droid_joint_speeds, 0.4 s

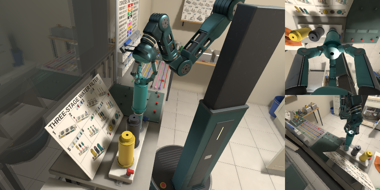R joints -100 32 117 14 -110 169, -20 434 334, -1 1 -100, 51 -86 -1, 33, tips 0 -25 151, 20 12 151, -22 13 151. Torso joints 839. Base. Camera -634 664 697, 77 -30 -56, -31 -95 9

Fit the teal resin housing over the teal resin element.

[0.00, -0.33, -0.16, -0.03, 0.47, -0.12, 0.88, 0.000, 0.000, 0.000, 0.000, 0.000, 0.000, 0.000, 0.000, 0.000, 0.000, 0.000, 0.000, 0.000]
